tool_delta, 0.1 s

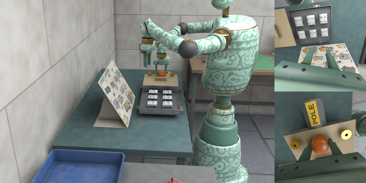R 169 674 1931, 0 100 0, 100 0 -9, 53. L 58 490 1573, 0 100 0, -41 0 -91, 40. Base. Camera 792, 0 39 92, 100 0 0

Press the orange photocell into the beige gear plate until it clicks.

R500500498500500500515 L500500500 B500500500
